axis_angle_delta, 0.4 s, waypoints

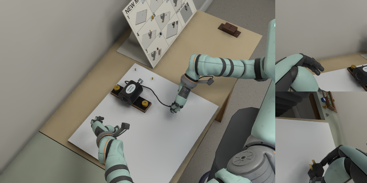R 403 -65 68, 37 4 -93, -13 99 0, 13, tips 13 22 104, 13 57 105, 5 38 53. L 557 157 153, -1 -71 -70, -100 2 0, 50, tips 13 -8 104, 18 -70 105, 4 -71 105. Base. Camera 141 731 1336, 27 -51 -82, -88 -47 0

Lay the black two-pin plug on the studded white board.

right position: -1.1 2.5 -2.7; rotation: -0.01 -0.03 -1.00 3.6; gripper: 0.0; thumb: 0.1 1.6 -0.4; index: 0.2 -1.5 -0.4; middle: 0.0 0.0 0.0
left position: 0.0 0.0 0.0; rotation: 0.98 0.00 0.20 0.1; gripper: 5.1; thumb: 0.0 0.0 0.0; index: 0.0 0.0 0.0; middle: 0.0 0.0 0.0
base: 0.0 0.0 0.0
